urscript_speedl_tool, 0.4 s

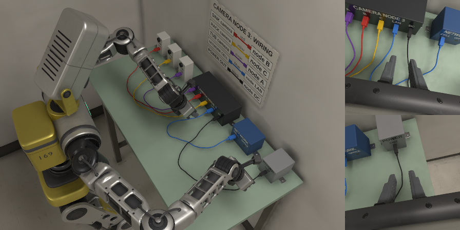R 271 1083 589, 49 82 29, 51 0 -86, 27. L 91 1082 890, 48 83 28, 52 0 -86, 27. Base. Camera 1222, 0 78 63, 100 -1 0

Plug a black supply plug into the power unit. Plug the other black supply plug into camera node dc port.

halt
